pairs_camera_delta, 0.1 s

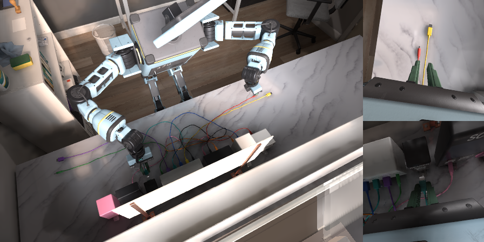R -174 244 1026, 17 78 60, -91 36 -21, 16. L 428 -170 1232, 40 32 86, 36 81 -47, 19. Base. Camera 1069, 0 -50 -87

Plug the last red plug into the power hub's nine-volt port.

R: position x=+0 y=+4 z=+0 grip=-16 | L: position x=+24 y=-24 z=+12 rotation rx=+0.0 ry=-3.7 rz=-6.5 | base forward=+0 left=+0 turn_left=+0.0
